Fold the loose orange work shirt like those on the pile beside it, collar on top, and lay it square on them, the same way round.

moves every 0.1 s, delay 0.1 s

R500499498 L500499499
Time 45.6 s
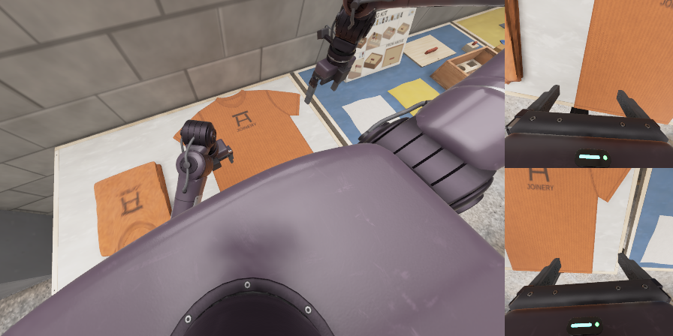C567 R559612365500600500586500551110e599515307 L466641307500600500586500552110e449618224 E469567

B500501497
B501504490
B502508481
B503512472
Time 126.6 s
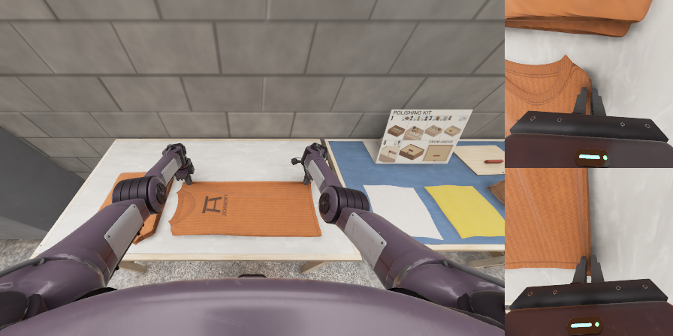C552 R570686366500600491502509600028e555596290 L417687368500599489501511599030e432592293 E500552

R500496497 L501495496
R500494497 L501493496
R501491497 L501490496
R500488497 L501487495
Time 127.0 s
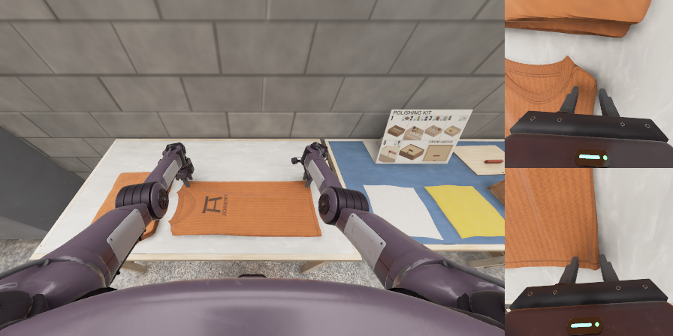C552 R570685366500600491501509600039e554597289 L417686368500599489501511599039e433595291 E500552

R500484497e498497502 L501484495
R501481496 L501481495
R500478495500500500505 L500478495500500500505
R500478492 L500477493
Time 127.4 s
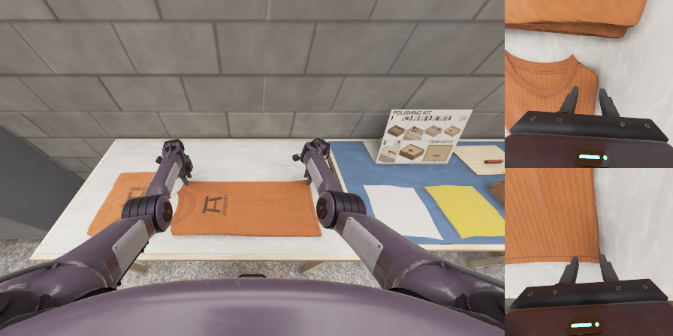C552 R570678365500600491501509600039e553600287 L417679367500599490501510599039e434602286 E500552

R501477490499500500510 L500477491500500500510
R501478489 L500479489
R501481488 L500481488
R501489490 L501488491
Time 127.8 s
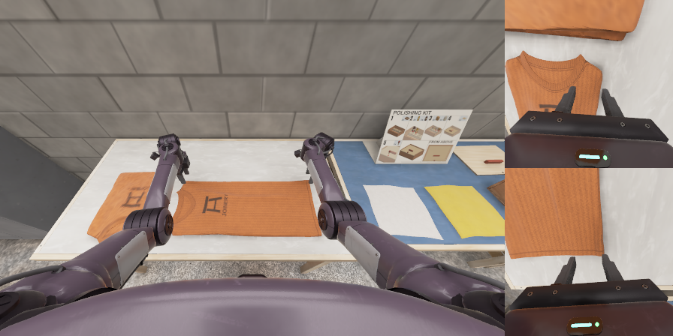C552 R570668362500600491501509600049e556604283 L417669364500599490501510599049e434607280 E500552

hold
R500499499500500500500
hold
hold
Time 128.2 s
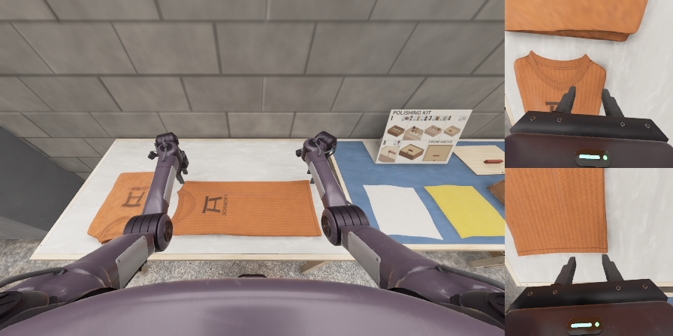C552 R570667361500600491501509600049e557605282 L417668363500599489501511599049e434608279 E500552

L500498498
B500502498
B501512488
B503526474
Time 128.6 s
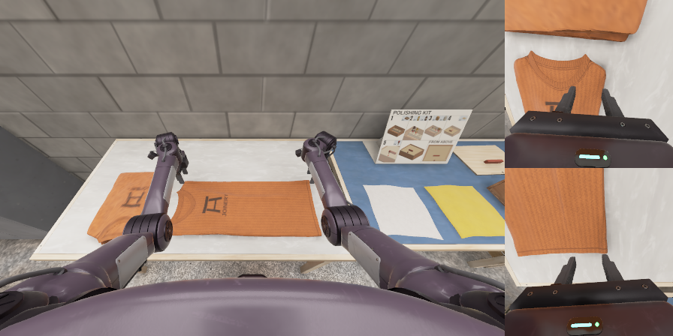C552 R569667361500600491501509600049e556605282 L416667363500599490501510599049e432608279 E500552

B505538462
B506546455
B507549452
B507547454
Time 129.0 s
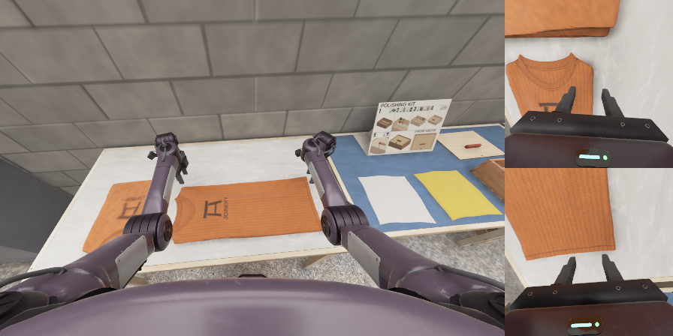C552 R569667361500600491501509600049e557605283 L417668363500599489501511599049e434608279 E500552

B505539461
B503526473
B502511488
hold
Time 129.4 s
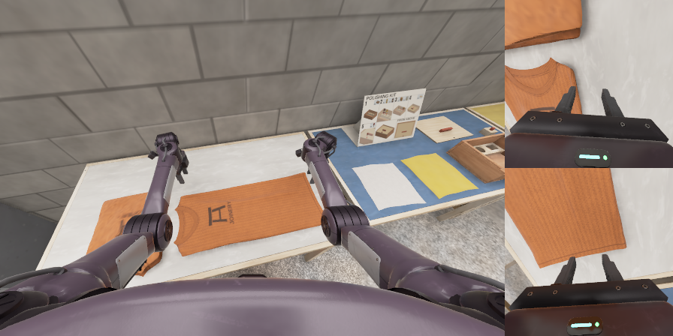C552 R571667361501600491501509600049e559605282 L418668362501599489501511599049e436608279 E500552

hold
hold
hold
hold
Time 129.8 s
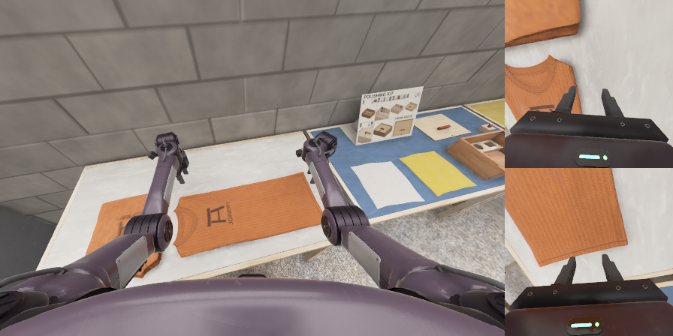C552 R569667361500600491501509600049e556605282 L417667362500599489501511599049e433608279 E500552

hold
hold
hold
R494499492500503500500 L509498496501503500500
